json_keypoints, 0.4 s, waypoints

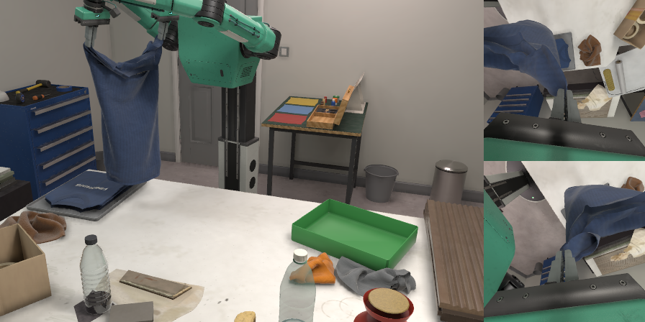R 327 -101 1512, -5 -33 -94, 99 -10 -2, 4. L 671 -131 1511, -4 -33 -94, 100 -9 -1, 3. Base. Camera 1778 1155 1687, -80 -48 -35, -52 86 2
{"right": {"points": [333.0, -61.2, 1625.0, 315.5, -99.3, 1511.9, 339.0, -101.7, 1511.6]}, "left": {"points": [675.0, -91.0, 1624.2, 682.1, -132.0, 1511.1, 659.3, -129.9, 1511.2]}, "base": [0.0, 0.0, 0.000]}

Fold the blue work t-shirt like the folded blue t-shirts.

{"right": {"points": [327.7, -84.7, 1626.0, 313.1, -121.2, 1512.1, 334.3, -122.4, 1511.7]}, "left": {"points": [685.5, -96.5, 1626.4, 693.9, -134.2, 1512.3, 672.7, -133.2, 1512.4]}, "base": [0.0, 0.2, 0.000]}
